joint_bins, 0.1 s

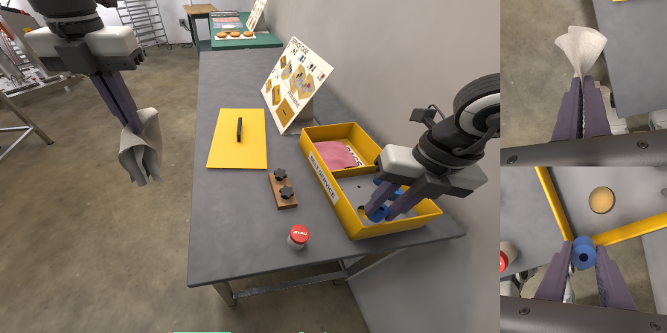R joints 114 70 -112 127 -82 86 73, 351 -289 129, 0 1 -100, -30 -95 -1, 30. L joints 124 44 -107 92 114 -97 49, 469 243 273, 0 0 -100, 5 -100 0, 4. Torso joints 386. Base. Head 0 48. Camera 149 0 503, 67 0 -74, 0 -100 0

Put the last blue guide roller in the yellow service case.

127 136 129 119 125 131 97 40 128 128 128 128 128 128 128 0 128 128 128 128 128 128
